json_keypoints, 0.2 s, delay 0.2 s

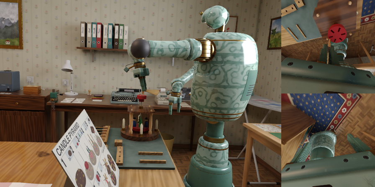R 370 -173 85, 0 1 -100, 0 -100 -1, 110. L 325 281 302, -27 -5 -96, 21 -98 -1, 7. Base. Camera -485 1351 483, 61 -78 -15, -78 -62 5
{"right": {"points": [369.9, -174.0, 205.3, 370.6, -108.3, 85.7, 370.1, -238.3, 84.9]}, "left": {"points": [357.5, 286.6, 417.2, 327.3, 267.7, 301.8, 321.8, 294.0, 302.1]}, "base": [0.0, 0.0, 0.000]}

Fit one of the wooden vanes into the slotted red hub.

{"right": {"points": [369.9, -173.7, 205.4, 370.4, -108.0, 85.7, 370.0, -238.0, 85.1]}, "left": {"points": [360.4, 269.3, 415.1, 329.7, 252.5, 299.9, 325.5, 272.0, 299.9]}}
